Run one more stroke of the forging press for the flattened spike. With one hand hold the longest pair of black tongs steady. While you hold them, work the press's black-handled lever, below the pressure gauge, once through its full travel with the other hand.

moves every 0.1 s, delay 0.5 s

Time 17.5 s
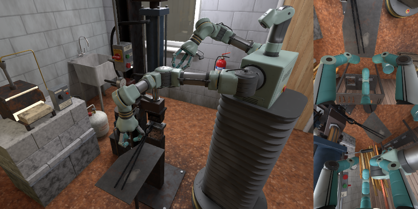C532 R524590478442577475487461409033t500472646i520512646m480512646e598559549 L466653400500600500600499507032t500526633i520489633m480489633e510594455

R464528480498490514500 L489560490500514501500e506544467
R469525482498492513500 L491552494500512500500
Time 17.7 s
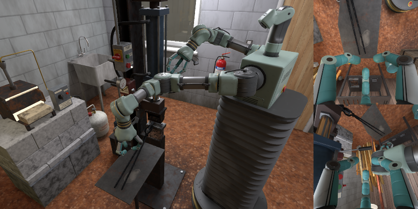C532 R519593476438573472493459409035t500473646i522513647m478513647e597563548 L465660397500600500600500501031t500527634i519489632m481489632e509597452

R476518486498494510500 L494540497500509501500
R484512490499496508500 L496527499500507501500
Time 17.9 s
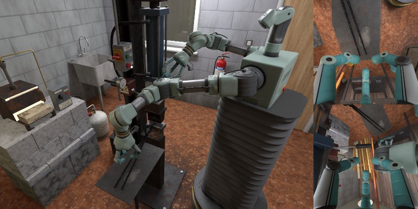C532 R513598472434568467502458409036t500474646i522513647m478513647e594570547 L463670394500600500600500493031t500524633i520488632m480488632e509603448

R492506495499497505500 L499515500
R497503498 L500507501
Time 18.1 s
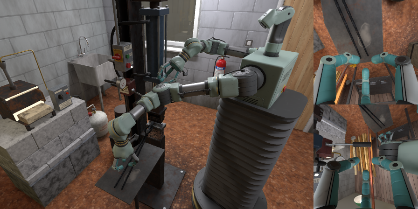C532 R506602469431562462511457410036t500474646i522513647m478513647e592577545 L461681392500600500599500484031t500524633i520488633m480488633e509608443

hold
R501499499500500500500
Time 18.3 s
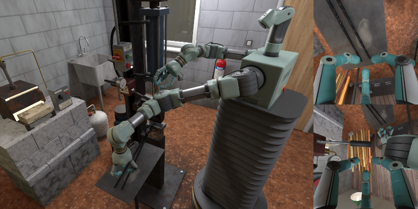C532 R500607465429556457519457412036t500474646i522513647m478513647e589587541 L458691391501600500597499477031t500524633i520488633m480488633e510617436

hold
hold
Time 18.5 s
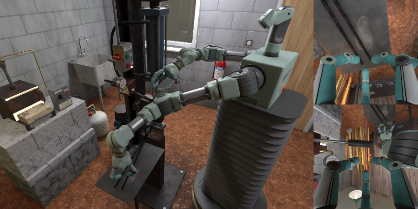C532 R498609464428554456522458412036t500474646i522513647m478513647e589589540 L458694391500600500596500474031t500524633i520488633m480488633e511619435

hold
hold
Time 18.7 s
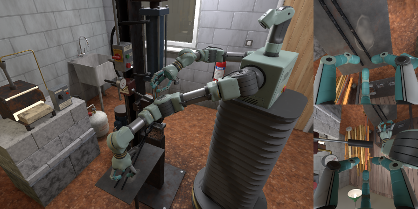C532 R497609464428553455523457413036t500474646i522513647m478513647e589590540 L458695391500600500596500473031t500524633i520488633m480488633e511620434

L502497500
R504497501 L503496500
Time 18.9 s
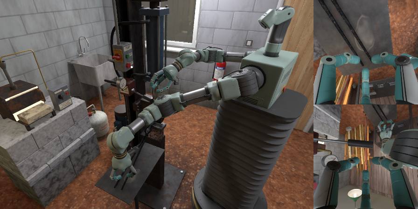C532 R497609464428553455523457413036t500474646i522513647m478513647e589590540 L458695391500600500596500473031t500524633i520488633m480488633e511620434

R505497500 L503495500
hold
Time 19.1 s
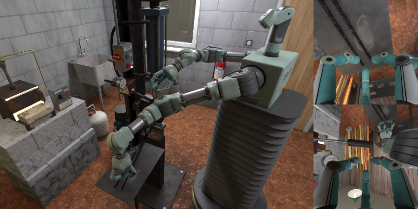C532 R497609464428553455523457412036t500474646i522513647m478513647e589590540 L458695391500600501596500473031t500524633i520488633m480488633e511620434

hold
hold
